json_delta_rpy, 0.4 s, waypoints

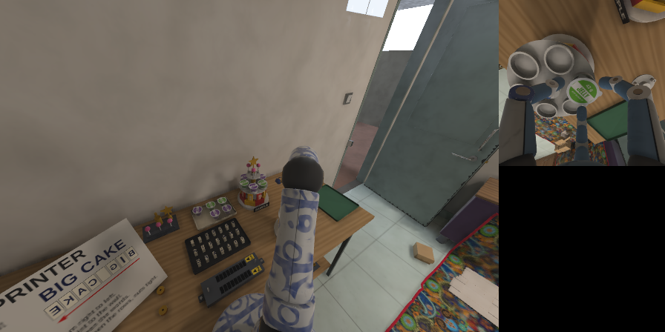R 431 -389 168, 0 0 -100, 43 -90 0, 59, tips 0 -38 147, 33 19 147, -32 19 147. Base. Camera 17 106 769, 73 -42 -55, -50 -87 0

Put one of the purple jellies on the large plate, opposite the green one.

{"arm": {"position": {"x": 39.0, "y": 57.7, "z": 18.5}, "rotation": {"roll": 0.0, "pitch": 0.1, "yaw": -4.2}, "thumb": {"thumb_x": 0.0, "thumb_y": -0.3, "thumb_z": 0.0}, "index": {"index_x": -0.2, "index_y": 0.4, "index_z": 0.0}, "middle": {"middle_x": -0.4, "middle_y": -0.2, "middle_z": -0.1}}}
